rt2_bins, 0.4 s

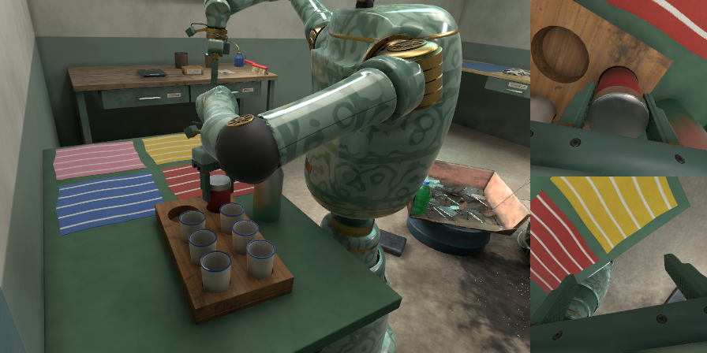R 405 -388 1062, 5 0 -100, 0 -100 0, 110. L 389 79 882, 0 -1 -100, -82 -58 1, 57. Base. Camera 383 805 1297, -13 -88 -45, -99 11 6

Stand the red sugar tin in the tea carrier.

0 128 128 128 128 128 128 0 128 128 121 128 128 128 137 128 128 128
